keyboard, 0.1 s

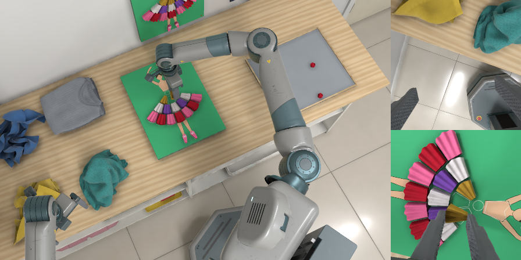R -107 1603 742, 6 99 -9, -47 11 88, 35. L -414 1375 185, 0 100 0, 59 0 81, 128. Base. Camera 2479, -1 94 34, 100 1 0

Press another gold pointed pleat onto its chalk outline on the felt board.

R> a1 x6
